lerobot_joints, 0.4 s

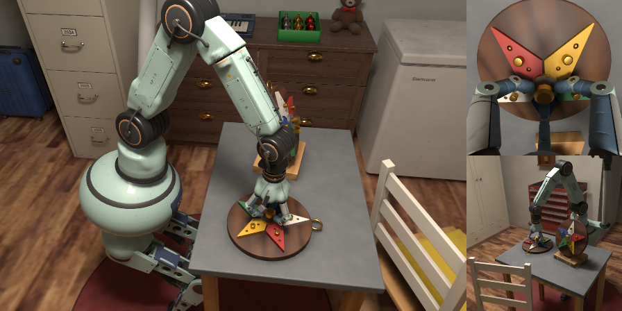R joints 25 13 121 8 37 -163, 341 -170 46, 0 0 -100, -67 74 0, 35, tips 0 -26 133, 22 13 133, -22 13 132. Torso joints 162. Base. Camera 289 -855 828, -6 77 -64, 100 7 0
{"j1.pos": 25.4, "j2.pos": 12.6, "j3.pos": 120.9, "j4.pos": 7.7, "j5.pos": 36.8, "j6.pos": -163.2, "grip.pos": 25, "thumb_x.pos": 0.0, "thumb_y.pos": -25.6, "thumb_z.pos": 132.7, "index_x.pos": 22.3, "index_y.pos": 12.9, "index_z.pos": 132.9, "middle_x.pos": -22.0, "middle_y.pos": 13.2, "middle_z.pos": 132.2, "t1.pos": 162.4, "forward.pos": 0.0, "left.pos": 0.0, "turn_left.pos": 0.0}

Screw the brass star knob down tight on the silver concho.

{"j1.pos": 25.4, "j2.pos": 12.5, "j3.pos": 120.8, "j4.pos": 7.7, "j5.pos": 36.8, "j6.pos": -165.8, "grip.pos": 20, "thumb_x.pos": 0.0, "thumb_y.pos": -20.6, "thumb_z.pos": 132.7, "index_x.pos": 17.3, "index_y.pos": 9.9, "index_z.pos": 132.9, "middle_x.pos": -18.0, "middle_y.pos": 10.2, "middle_z.pos": 133.2, "t1.pos": 162.4, "forward.pos": 0.0, "left.pos": 0.0, "turn_left.pos": 0.0}
